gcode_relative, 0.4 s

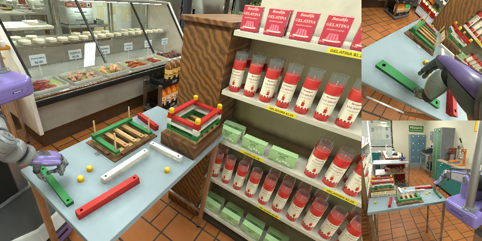R 601 -112 57, 0 0 -100, 30 96 0, 34, tips 14 23 122, 23 72 123, 6 72 123, -8 31 78, -18 32 70. Base. Camera 1197 -479 656, -29 81 -50, 92 39 9

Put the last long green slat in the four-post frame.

G91 G1 X0.1 Y-1.2 Z-31.0 A-0.3 B-0.3 C-0.9 S34.4
